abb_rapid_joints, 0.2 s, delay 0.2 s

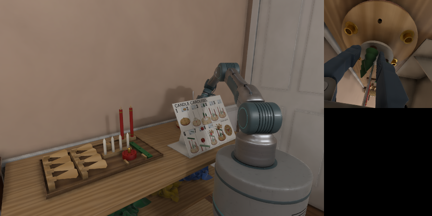R joints 30 63 52 25 79 -124, 681 -256 88, 4 46 -89, -100 7 -1, 44. Torso joints 154. Base. Camera -388 686 507, 83 -49 -25, -51 -86 0
MoveAbsJ [30.0,62.7,51.8,25.2,79.0,-124.1], vmax, fine, tool0;
g_MoveTo 43.6;
Set_torso [153.5];
Set_base [0.0,0.0,0.0];

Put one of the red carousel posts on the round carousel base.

MoveAbsJ [31.2,58.2,49.0,24.6,85.5,-120.8], vmax, fine, tool0;
